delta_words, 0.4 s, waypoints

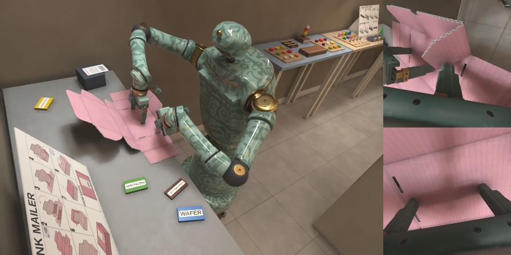R -158 761 897, -7 100 -5, 52 0 -85, 110. L -51 730 805, -36 74 57, 38 68 -63, 0. Base. Camera 1636, 9 67 74, 99 -13 0

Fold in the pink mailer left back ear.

R down 7 tipaway 0 open 1 L left 1 up 17 near 84 tipaway 1 tipleft 1
